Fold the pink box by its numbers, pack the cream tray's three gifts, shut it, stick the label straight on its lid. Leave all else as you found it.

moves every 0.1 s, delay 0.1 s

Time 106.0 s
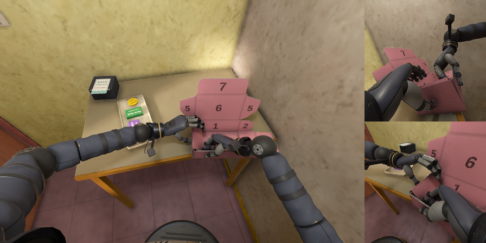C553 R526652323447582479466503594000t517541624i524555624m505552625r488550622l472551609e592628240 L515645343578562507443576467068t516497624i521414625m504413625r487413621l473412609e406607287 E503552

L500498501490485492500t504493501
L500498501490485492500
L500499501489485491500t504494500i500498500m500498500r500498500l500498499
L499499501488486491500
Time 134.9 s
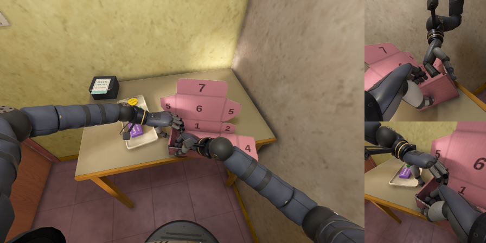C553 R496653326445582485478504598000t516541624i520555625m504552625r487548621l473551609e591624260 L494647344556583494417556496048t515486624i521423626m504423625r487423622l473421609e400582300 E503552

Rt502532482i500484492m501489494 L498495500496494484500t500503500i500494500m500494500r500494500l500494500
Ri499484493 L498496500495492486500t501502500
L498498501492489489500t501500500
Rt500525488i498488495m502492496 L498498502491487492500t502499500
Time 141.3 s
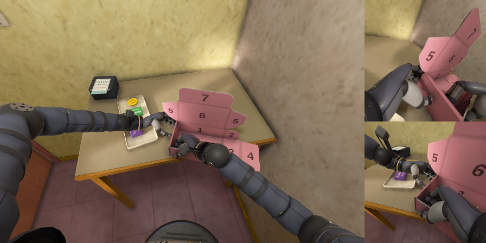C553 R496653327447585497489496599008t516532625i520555623m503554624r488550620l473555609e587627255 L492649351582542460453508412057t512484624i521409625m504413625r488415622l473417610e406579306 E503552

R498501503507501497500t499486499i501524502m501515501r499523502l499516500
R498501503507501498500t499486499i501526501m501514501r500519501l500516500
R498500503507501498500t498488499i502524500m501510500l500511500
R498499502506500498500t499497500i502521500r500504500
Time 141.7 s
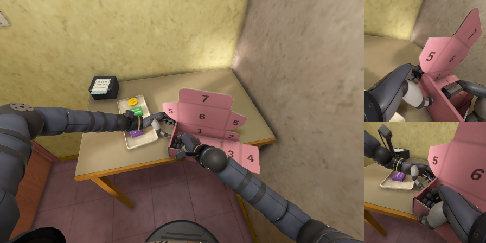C553 R496654328451587507490487599041t515517624i520575624m504572625r488573621l473574610e586629252 L492649351581542459452508412059t512486624i521410625m504414626r488415622l473417610e406579306 E503552

R497498502506500498500t500502501i502517500
R497498503507500498500 Lt503500500
R496498503507500498500t500503500i503512500
R496498503507500498500i502501501
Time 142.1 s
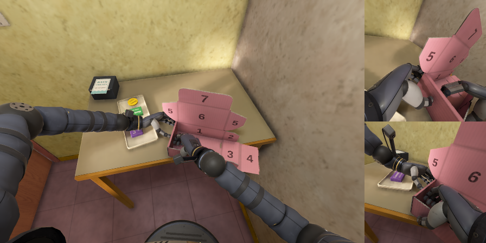C553 R496654329454588514490479597045t515517625i520581624m504574625r487574621l473576610e584630250 L492649351581542459452508412059t512486624i521410625m504414626r488415622l473417610e406579306 E503552

R497498503506500498500i501497501
R497498503504500499500t500501500i501496501
R497498502503499500500t499501500i501496501
R497499501502499500500t500508499i501499500m500499500r500497500l500497500
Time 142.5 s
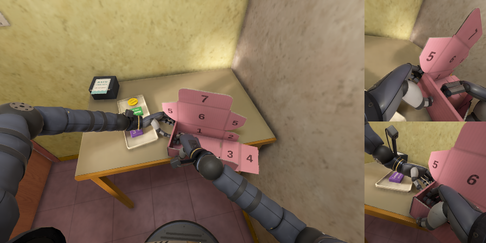C553 R496653330457588520490474596047t515513625i519576625m504574625r487574621l473576610e583630249 L492649351581542459452508412059t512486624i521410625m504414626r488415622l473417610e406579306 E503552

Rt501519497i501495499m500496499
Rt502529494i501491498m500494498
hold
Rt502523495i501494499m500496499r500497500l500497500 L504502495
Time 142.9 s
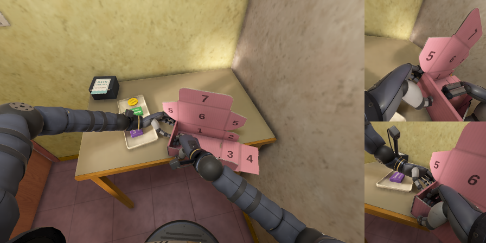C553 R495654329457588519490474596031t514522624i520567623m504569623r487571621l473573610e583630248 L492649352581542460452508412061t512486624i521408625m504412626r488414622l473417610e406579306 E503552

Rt502514498i501500501m500498501 L505502493499498500500r500500499
Rt502509499i501504502m500500502 L505502492499496500500t503501501m500505500r500499500l500499500
Rt502506499i500506501m500502501r500499500 L504502492499495500500t504506501m500502499r500498500l500497500
Rt502504499i500507501 L503502492500493499500t504510501m500500499r500497500l500492499
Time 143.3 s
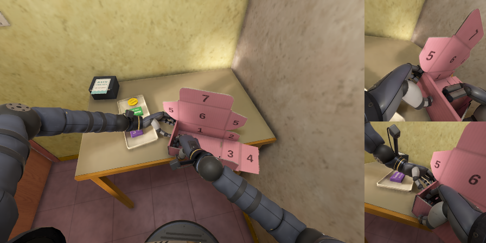C553 R495654329457588519489474596031t513521624i520566624m504568625r487569621l473571610e583630249 L492649351583542463456507411062t510486624i521408625m504410626r488412622l473415609e404579305 E503552

Rt502504500i501508501m500502500 L502503493500490499500t505508501i500505500m500502499r499500500l500495500
Rt502504500 L500502494500486499500t506508501i500504501m500502500r500499500l500499500
Rt502504500 L498501494500484499500t508506501i499504501l500499500
Rt502504500i501507502 L497501493500481499500t509506500i499504500m500502500
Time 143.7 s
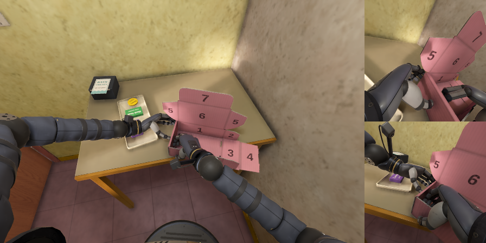C553 R495653330457588520489474596036t513517624i520567624m504570625r487568621l473571610e583630249 L491649351588541478472508404068t509493624i521409626m504410625r488411622l473410609e397583297 E503552

Ri501508502m500501501 L497501493501480499500t510506500
L498500492502482498500t507502501i500501500r500504500l500504500e486543451
Rt501504500m500501500 L499499493503484498500t506501500i500501500m500501500r500501500l500501500e494546449
L500498493507490500500t505497500i500505500m500505500r500505500l499503500e500539457
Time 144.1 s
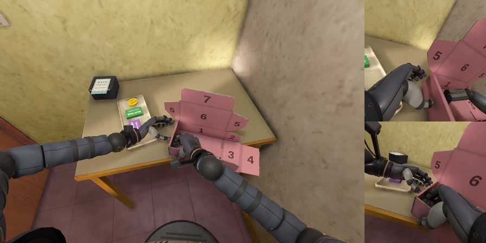C553 R496653330457588520490473596037t515518625i520568624m504571625r487568621l473571610e583630248 L488648350592540502497511401062t510489624i521412625m504412625r488413622l474414610e390598279 E503552

L501496493511496501500i500504500r500505500l499500499e502524473
R497499501 L503494494514500501500t505501501i500505500m500505500l499499499
L505494494515502501500t505499501i500502500m500501500l499499498
L505495495514502501500t506504501i500502500m500502500r500501500l499500499
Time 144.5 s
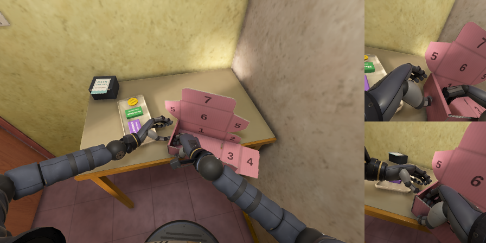C553 R496653330457588520490473596037t516519625i520570625m504571625r487568621l473571610e583630248 L488647348591541510498527404051t510484624i521418625m504417625r488417622l473417611e390603273 E503552

L505497495510502501500t507506501m500501500l499499499
L504498496506501500500t508507501l500499499
Lt510508501
Lt511509501
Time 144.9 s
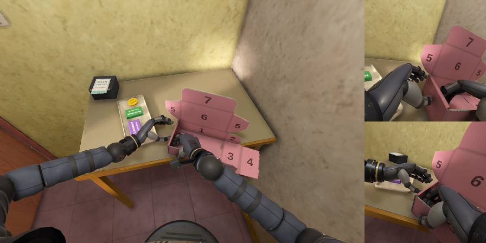C553 R496653330457588520490473596036t516519625i520570625m504571625r487568621l473571610e583630248 L488645347590541514496540408050t510483624i521419625m504418625r488418622l473417609e390603272 E503552

Lt511510501
Lt512510501
R498500501500499501500 L506499498503504501500t513511500l500499500
R498501501501499502500 L508497497508509502500t513511500
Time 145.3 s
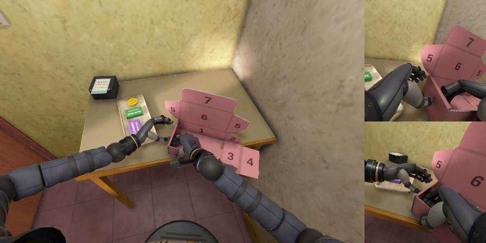C553 R496653330456588520490473596037t516518625i520569625m504571625r487568621l473571610e583630248 L488645347590542513494542410052t512485624i521419625m504418625r488418622l473416609e390602274 E503552

R498502501501499503500 L509495497512512503500t514511500
R497502501501499504500 L509495496513513503500
R497502501501500504500 L510496495513514503500t513508500
R497502501501500503500 L510496494513514503500t513507500
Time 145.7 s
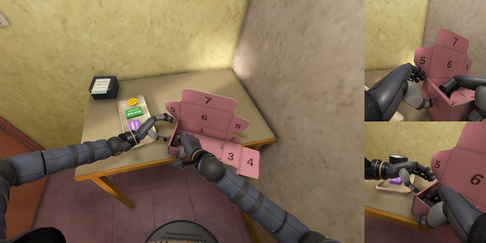C553 R496653330452585522492471595037t516518625i520569624m504571625r487568621l473571610e584631246 L490643347589545505475558422056t514490624i521419625m504418625r488418622l473415609e391596282 E503552

R497502501501499503500 L510497494513513502500
R497503501501499504500 L509497494513513502500t512505500m500501500r500501500l500501500
R497503501501499504500e502499499 L509498493513514502500t503496501i500505500m500505500r500505500l500506500
R497502501501499503500 L508498493513514501500t501494501
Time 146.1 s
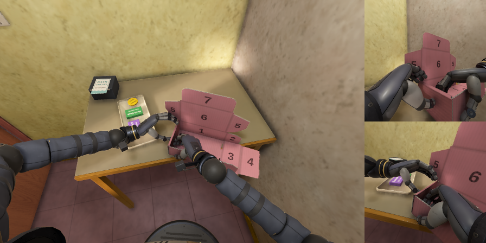C553 R495654330448582523493469595036t516519625i520569624m504571625r487568621l473571610e585631245 L492642345587549497458570442058t515493624i521420625m504420625r488420622l473418609e394593289 E503552

R497502501501500503500 L507498493512514500500t501494500
R497501501502500504500 L506498494512514500500t502495500
R497501500 L506499494513514500500t503495500m500501500r500501500
R498500500501499502500 L506499494513514500500t504493500i500501500m500501500r500502500l500501500
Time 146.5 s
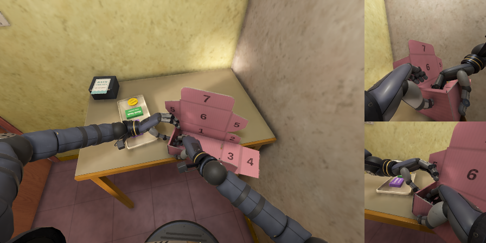C553 R495655330445580524495468594036t517520625i520571625m504571625r487568621l473571610e585631243 L493641343585552489447578466053t511492624i521423625m504423625r488423622l473421609e399591294 E503552

L505500495512514500500t504486500i500505500m500505500r500505500l500505500
R497500501 L504500496511513499500m500505500r500505500l499505500
L503500496510511498500t503486500i500505500m500505500r500505500l499505500
L503499497509509498500t503487500i500504500m500504500r500504500l500504500
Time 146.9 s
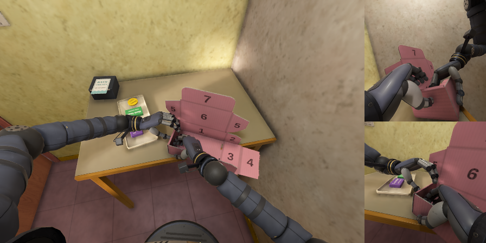C553 R495655330444579524495467594036t517520625i520571625m504571625r487568621l473571610e585631243 L493641341582555483443581488045t512488624i521428625m504428625r488428622l472426609e403590298 E503552

L503500497507509498500t503494500m500501500
L503500498507509498500t503491499i500503499m500501499r500505500l500505500
L503500499506507499500t503492499
L503500499504505499500
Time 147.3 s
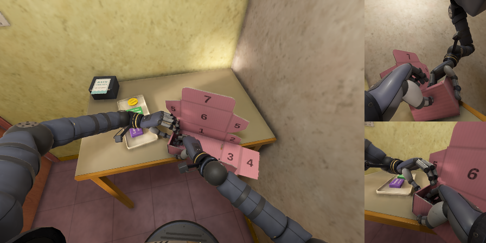C553 R495655330444579525495467594036t517520625i520571625m504571625r487568621l473571610e585631243 L493641341580556478443582505039t513486624i520433625m504431625r488434622l472432609e408590302 E503552

hold
L503500499501501499500
hold
hold
hold
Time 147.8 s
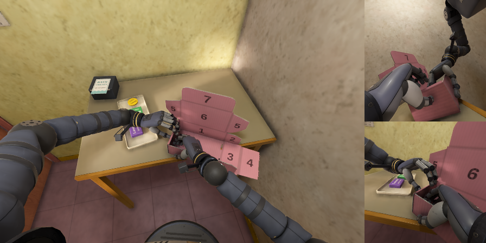C553 R495655331444579525495467594036t517520625i520572625m504571625r487568621l473571610e585631243 L493642341580556478444582508039t514486624i520433625m504431624r488435622l472433609e409590302 E503552

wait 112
L502500499500501498500
L502500499500501497500
L501501499500501496500
L501501498501501496500
L501501498501501496500
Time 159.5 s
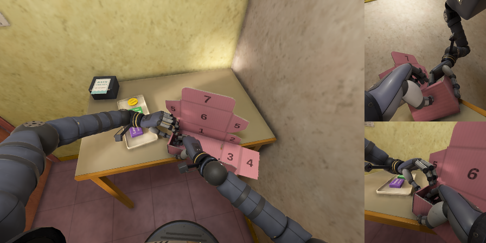C553 R495655330444579525495467594036t517520625i520572625m504571625r487568621l473571610e585631243 L492642340581554477447584509038t514485624i520433625m504431624r488435622l472433609e411592302 E503552

L501502499500501496500
L501502499500501496500
L502501499500501497500t502492499i500502500m500502500r500502500l500502500
L502501499500501498500t502491499i500503500
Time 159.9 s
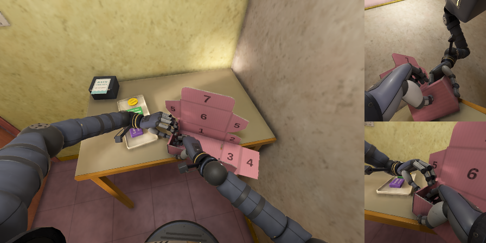C553 R495655330444579524495467594036t517520625i520572625m504571625r487568621l473571610e585631243 L491642340583550477451586510037t514484624i520433625m504431624r488435622l472433609e413594302 E503552

L503501499500501498500t502489499i500503500m500503500l500502500
L503500499t502488499i500504500m500503500r500502500l500502500
Lt502487499i500504500m500503500r500502500l500502500
Lt502485498i500505499m500503500r500503500l500503500
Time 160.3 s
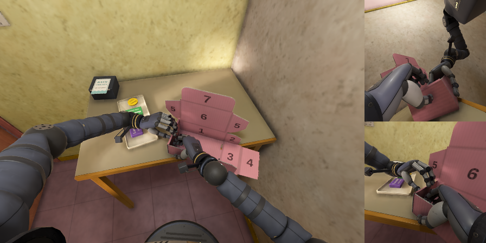C553 R495655330444579524495467594036t517520625i520572625m504571625r487568621l473571610e585631243 L491643340584549476452587511031t514481624i520437625m504434624r488437622l472435609e414594302 E503552

Lt502484497i500505498m500504499
Lt502483497i500505499m500504500
Lt502483496i500504499m500504499r500503499l500503500
L503502499500500499500t502482496i500505499
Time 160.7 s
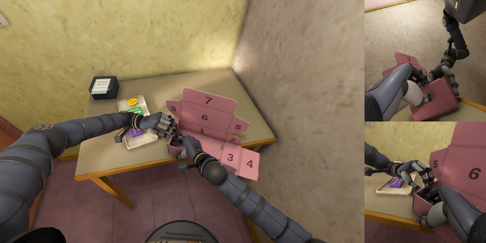C553 R495655330444579525495467594036t517520625i520571625m504571625r487568621l473571610e585631243 L491643340584549476452587511022t514477624i520442624m504439624r488439622l472438609e414594302 E503552

L503505499501500500500t502480495i500506498m500504499l500503500
R497501500 L503507499501500501500t502480495i500507498r500503499
L503507498t502480495i500508498l500502500
L503507498500500501500m500505499
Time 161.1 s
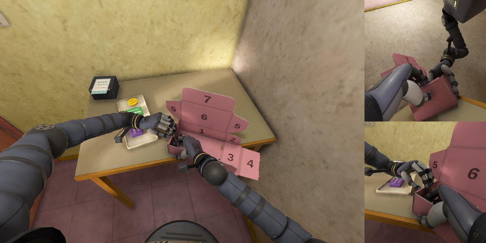C553 R496655330444580524495468594036t517520625i520571625m504571625r487568621l473571610e585631243 L491644341583551477451586512018t515474623i521441624m504440625r487439622l472442609e415595302 E503552

L504507497t502481495i499510497m500506498l500502500
L504507497t501485496i499510497m500506498
hold
hold
L504509498500500501500
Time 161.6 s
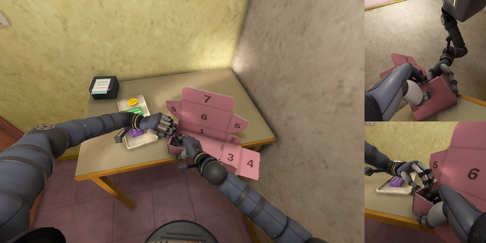C553 R496655331445580524494468595036t517520625i520571625m504571625r487568621l473571610e585631244 L491645341583551477450586512018t515472623i521440625m504439625r487438622l473444609e415595303 E503552

L504512498500500502500
L504513498
L504513498499500502500t502486496r501505498
Lt502485496m501509497
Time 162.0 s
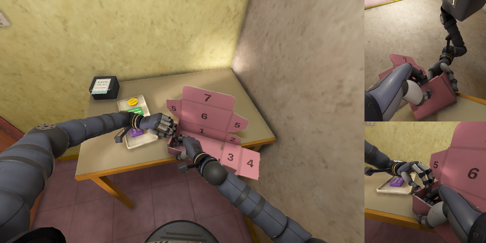C553 R496655331445580524495468594037t517520625i520572625m504571625r487568621l473571610e585631244 L490645342582553477449585513017t515469623i521438626m504437626r487435623l473444609e415595303 E503552

L504512497
Li500513496r500505498
hold
Lt502483494i499516494m500511496
